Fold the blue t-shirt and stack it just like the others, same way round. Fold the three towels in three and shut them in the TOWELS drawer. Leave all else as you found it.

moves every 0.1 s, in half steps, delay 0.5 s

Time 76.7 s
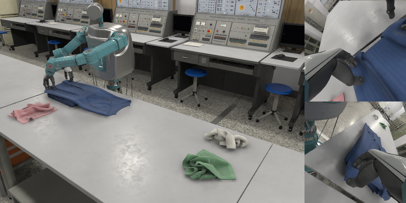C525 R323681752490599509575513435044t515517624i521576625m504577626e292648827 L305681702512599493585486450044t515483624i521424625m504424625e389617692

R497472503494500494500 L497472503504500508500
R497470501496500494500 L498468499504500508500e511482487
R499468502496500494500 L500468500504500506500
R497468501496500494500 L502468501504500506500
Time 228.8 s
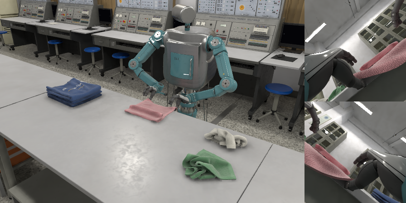C525 R488690677460547421479412458066t515506625i521587626m504587625e462655765 L532691644440547435532588535066t515494625i521413626m504413625e625655654

Rt500505500i500496500m500496500 Lt500496500i500504500m500504500
Rm500495500 Lt500495500m500505500
Rt500505500i500496500m500495500 Li500504500m500505500
Rt500504500i500496500m500495500 Lt500496500i500504500m500505500
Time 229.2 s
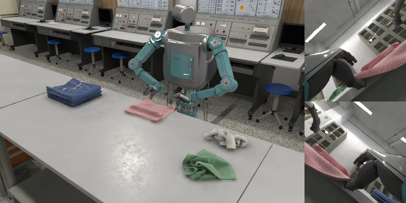C525 R488690677460547421479412458066t515506625i521587626m504587625e462655765 L532690644440547435532588535066t515494625i521413626m504413625e626655654

Rt500504500i500496500m500495500 Lt500496500i500505500m500505500
Rt500504500i500495500m500495500 Lt500496500m500505500
Rt500504500i500495500m500495500 Lt500496500i500505500m500505500
Rt500504500i500495500m500495500 Lt500496500i500505500m500505500
Rt500504500i500494500m500495500 Lt500496500i500506500m500505500
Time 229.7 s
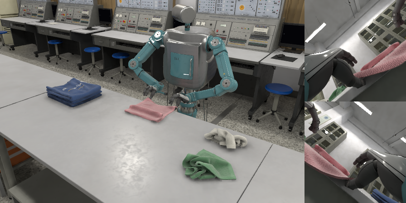C525 R488690677460547421479412458056t515511625i521583626m504582625e462655765 L532690644440547435532588535056t515489625i521417626m504419625e626655654

Rt500504500i500494500m500495500 Lt500496500i500506500m500505500
Rt500504500i500494500m500495500 Lt500496500i500506500m500505500
Rt500504500i500494500m500495500 Lt500495500i500506500m500505500
Rt500505500i500494500m500495500 Lt500495500i500506500m500505500
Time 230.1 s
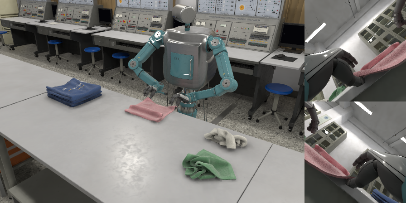C525 R488690677460547421479412458045t515516625i521577626m504575625e462655765 L532690644440547435532588535045t516484625i521423626m504425625e626655654

Rt500505500i500494500m500495500 Lt499495500i500506500m500505500
Rt500505500i500494500m500495500 Lt499495500i500506500m500505500
Rt500505500i500494500m500495500 Lt500495500i500506500m500505500
Rt500505500i500494500m500495500 Lt500494500i500506500m500505500
